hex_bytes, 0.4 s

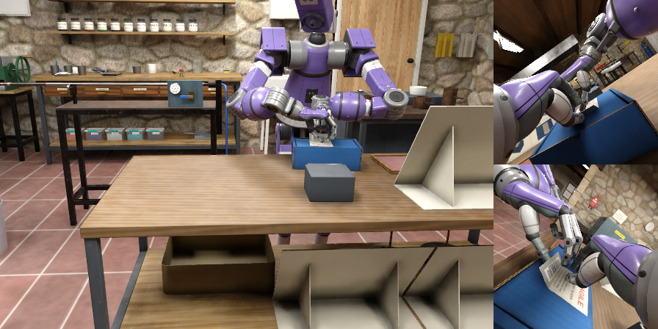R 275 317 1371, 42 91 2, 90 -42 6, 12, tips 22 34 124, 21 61 125, 4 61 125, -13 61 122. L 264 306 1419, -6 71 -71, 6 71 70, 20, tips 15 -26 125, 23 -61 125, 6 -61 125, -10 -42 60. Base. Camera 416, 0 29 96, 100 -1 0

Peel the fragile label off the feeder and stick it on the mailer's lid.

7FD8088067F78047FFB6E7CB7F27FF80080080080080080080080080080086C78F800800800BF58008008008008008008007F27FE800811832800800800
